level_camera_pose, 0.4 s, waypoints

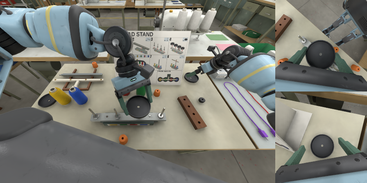R 375 407 462, -26 86 44, 86 0 51, 110. L 3 299 162, 24 87 -43, -86 -1 -50, 91. Base. Head 17 53. Camera 1220, 0 80 60, 100 0 0
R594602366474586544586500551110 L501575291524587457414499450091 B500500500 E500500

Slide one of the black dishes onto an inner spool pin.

R594602365 L502576291525587457413500450075
